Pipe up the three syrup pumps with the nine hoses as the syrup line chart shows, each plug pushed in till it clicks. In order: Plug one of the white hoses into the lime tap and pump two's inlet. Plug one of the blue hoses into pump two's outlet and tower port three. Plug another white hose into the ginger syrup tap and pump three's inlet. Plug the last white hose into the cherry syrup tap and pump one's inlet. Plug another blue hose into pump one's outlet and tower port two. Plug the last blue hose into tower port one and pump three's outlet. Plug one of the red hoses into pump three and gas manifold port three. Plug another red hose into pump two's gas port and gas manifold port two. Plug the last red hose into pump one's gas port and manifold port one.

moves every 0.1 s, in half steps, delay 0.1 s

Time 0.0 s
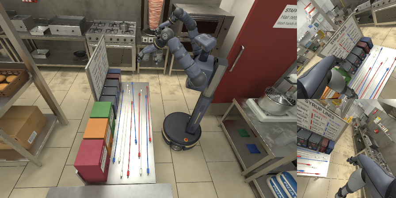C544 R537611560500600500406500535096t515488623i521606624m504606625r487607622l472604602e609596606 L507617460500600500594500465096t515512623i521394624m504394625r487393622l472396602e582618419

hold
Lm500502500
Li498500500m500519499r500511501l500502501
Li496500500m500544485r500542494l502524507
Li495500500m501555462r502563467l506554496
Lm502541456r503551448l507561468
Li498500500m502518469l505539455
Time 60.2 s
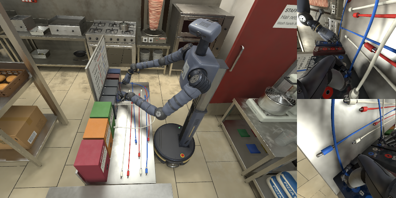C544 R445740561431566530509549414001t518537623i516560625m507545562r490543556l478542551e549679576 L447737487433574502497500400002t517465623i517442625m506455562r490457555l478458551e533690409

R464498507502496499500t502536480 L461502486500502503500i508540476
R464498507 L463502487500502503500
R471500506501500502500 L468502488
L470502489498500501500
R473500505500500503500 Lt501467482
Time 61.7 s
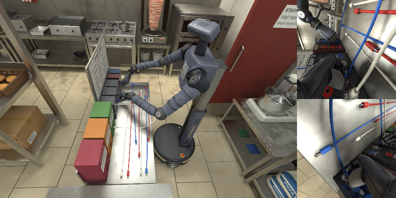C544 R444740561430563533504550413001t518538623i515563625m507545562r490543556l478542551e550680577 L446737487432573498503500400002t517464623i515439626m506455562r490457555l478458551e534691410

R506502500t500498500i500503500 L504500499t500502500i500497500
R508500501i500502500 L507500499t500502500i500497500
R508500501 L508500501i500497500
R513494500t501500499i500499500 L517492501
R521484500i500498500 L533480501t500501500m500500501r500500501
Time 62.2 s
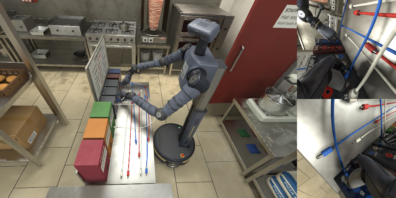C544 R446740561431564534504550413005t518536623i515566626m507545562r490543556l478542551e551680578 L447737487432573498503500400007t517467623i515434626m506455562r490457555l478458551e535692410

R534472500500502500500t500499500m500500501 L546462489503496500500m500500502r500501502l500501501
R548464501498504501500 L556444473506488500500t499502501i500501499m500503504r500503503l500500503
R544462496498510504500t499496501m500499504r500498504l500500502 L550440451508480503500i500502499m500501507r500501505l500501503
R529466488498520504500t498496501m500500504r500499503l500499503 L532442430512472505500t498502501m500500504r500501504l501502506
R514472483497526505500t498496501m500497505r500498507l501497504 L519444418512466505500m500500503
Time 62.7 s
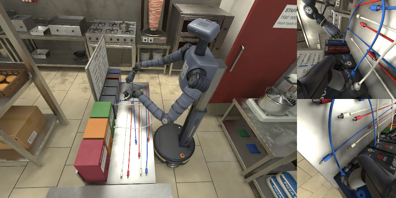C544 R456732561431562537497549413006t518533623i515565626m507544565r490542558l478541552e561680585 L460724479431572494514505401008t516469624i515435625m506457568r490459560l478459554e546697402

R506476482495528507500t498497501m499499506r500499504l501498505 L515446413512464505500m500500502r500499504l500500503
R504478483495528507500r500500504l500500503 L515450410512464505500r500499503l501500502e564518479
R505478485498528507500m500501504r500500502l500500503 L514456406511466504500m500500502r500500502e560514480
R505476485498530507500r500500502 L511466403508468503500m500500502r500501502l501500501
R504478483497530508500m500500502 L508478398504468505500m500500502l500500501
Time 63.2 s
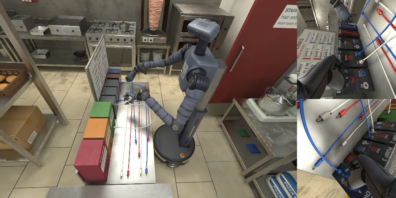C544 R458725557440560553471545416009t516530624i516565626m506543572r490541564l478539558e564684583 L464710454432571480544518412009t515470624i515435625m506457571r490459564l479461559e563702393

R501478483497528508500m500500502r500500502l501500501 L505490395500470503500m500500502
R503478485497528505500r500499501 L503496397498472501500m500500502
R504478483497528505500m500501501r500499501l500500501 L503498397498472501500m500499502
R504478483498528507500 L502500395498474501500
R504480483498528507500 L502500395498474501500
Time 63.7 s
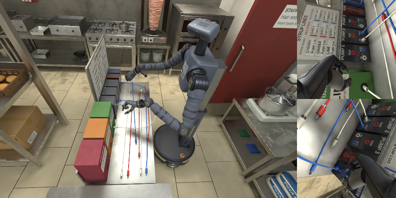C544 R460719553452559565447540425010t516530624i516564626m507543574r490540566l479539559e563689576 L466708424439570463566520427009t515470624i515435625m506457574r490459566l479461560e575701386

R503482485497528508500 L502502395498472501500
R503488485497526508500 L502502398497472500500
R503494485495526507500 L502500398497474500500
R503502485494528508500 L502498398498474501500
R503510485494528511500 L502500395498474501500e516496494
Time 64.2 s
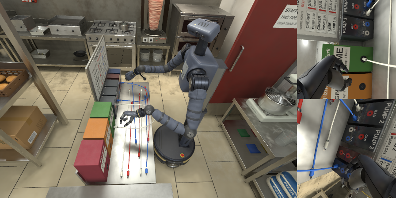C544 R461715549466559574426532441010t516530624i516564626m507544574r490540566l478539560e561694566 L467708395449569448582519446009t515470624i515435625m506457574r490459566l479461560e582699379

R504516483494526511500 L502500395498474501500
R504520483494524511500 L503500397498474501500
R503522485494524511500 L502504395497472500500
R501524483494526511500 L501508397497472497500
R501526483492526512500 L500518399498474494500
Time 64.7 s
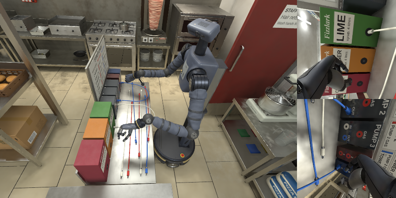C544 R462720545479561576411520459010t516530624i516564626m507544574r490540566l478539560e562699555 L468709365464568436593519468009t515470624i515435625m506457574r490459566l479461560e584697377

R501524483492524512500 L502532401498476494500
R503522485494524511500e495504478 L501544406498476491500
R503524485494526511500e487496490 L502552411497478487500
R501524486494526511500e483494493 L502558416495480485500
R501522486494524511500e485494492 L500560418495480485500
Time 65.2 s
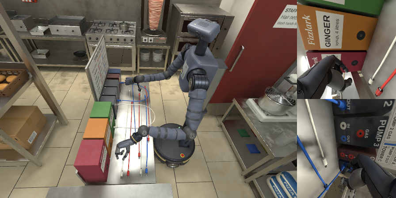C544 R463727540491565575402508482010t516530624i516564626m507544574r490540566l478539560e561701548 L469720338485569429599510489009t515470624i515435625m506457574r490459566l479461560e580696375

R501518489494520511500e486496493 L501554425497480487500
R502516490494516508500e488496492 L502544438498484489500
R502510493495510504500e492498494 L501528462499490493500
R502504499498506501500 L501510486
hold
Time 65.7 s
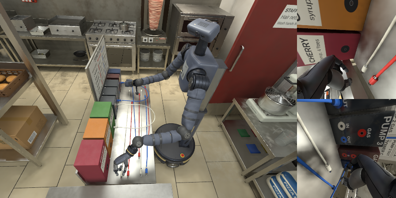C544 R464732537498568573400500497010t516530624i516564626m507544574r490540566l478539560e557699546 L470732322502568427600500503009t515470624i515435625m506457574r490459566l479461560e571695375

R500498500
hold
R500500500
hold
L500500500
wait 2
R501522492 L499522508
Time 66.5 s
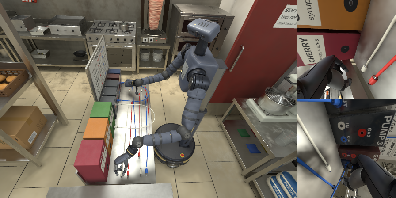C544 R464732537498568573400500497010t516530624i516564626m507544574r490540566l478539560e557699545 L470732322502568427600500503009t515470624i515435625m506457574r490459566l479461560e571695375

R500544484 L500544516
R500554482 L500554518
R500552479 L500550518
R501540480 L499538520
R503524482 L499524520
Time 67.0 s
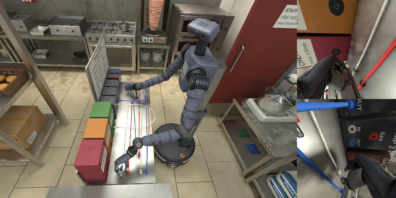C544 R464743534498568573400500497010t516530624i516564626m507544574r490540566l478539560e557700541 L470742326502568427600500503009t515470624i515435625m506457574r490459566l479461560e570698380

R501514489 L500514513
R500510494 L501510507
R500506497
hold
L500500500
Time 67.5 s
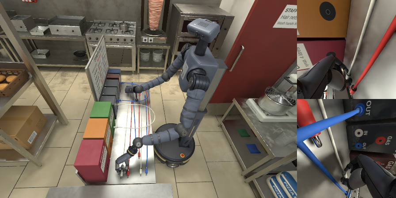C544 R464747531498568573400500497010t515530624i516564626m507544574r490540566l478539560e557700538 L470747329502568427600500503009t515470624i515435625m506457574r490459566l479461560e569699383

R500500500
Rt500504500i500495500 Lt500497500i500503500
Rt500505500i500494500 Lt500496500i500504500
Rt500505500i500494500 Li500504500
Rt500501500 Lt500497500i500505500
Rt501511496i502487495m500500498r500500499l501500499 Lt500501500i500501500
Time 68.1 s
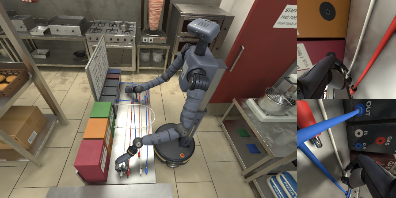C544 R464747531498568573400500497005t515533625i515561626m507544574r490540566l478539560e557700538 L470747329502568427600500503005t515467624i515438626m506457574r490459566l479461560e569699383

Rt502522491i504477490m500500497r500500497l501500497 Lt501490497i502510496m500500499r500500499l500500499
Rt502519493i503482492m500500497 Lt502480493i504519492m500500497r500500497l501500497
Rt501515495i502488495m500500497r500500497l501500497 Lt503474489i505524489
Rm500500497r500500497l501500497 Li504523490m500500497r500500497l501499497
Rm500500497 Lt503474489i504524489m500500497r500500497l501500497
